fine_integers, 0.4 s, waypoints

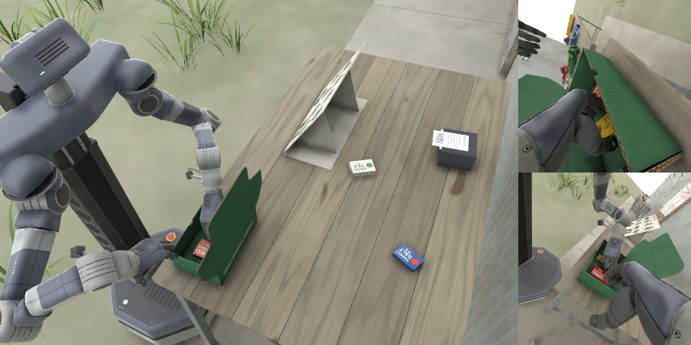R 377 -214 1012, 0 0 -100, -2 100 0, 72, tips 15 3 124, 21 90 125, 4 90 125, -13 91 121, -28 92 108. L 411 38 843, 44 0 -90, -2 100 -1, 58, tips 15 -10 125, 21 -83 125, 4 -83 125, -12 -83 122, -27 -86 109. Base. Camera 899 -481 1922, -34 55 -76, 89 44 -9
37720,-21375,101155,-319,31379,21,7215,1497,291,12437,2104,9014,12534,416,8999,12522,-1274,9050,12135,-2788,9174,10836,41136,3796,84322,-259,26815,-31,5769,1517,-1035,12456,2117,-8292,12540,400,-8315,12511,-1229,-8268,12180,-2706,-8592,10938,0,0,0

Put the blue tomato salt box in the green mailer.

37638,-21318,101160,-320,31380,28,7222,1511,280,12429,2100,9031,12533,422,9013,12528,-1267,9015,12212,-2776,9177,10848,41136,3796,86322,-250,26857,90,5852,1528,-988,12454,2109,-8278,12539,405,-8304,12511,-1226,-8334,12176,-2702,-8632,10933,-17,-24,-5
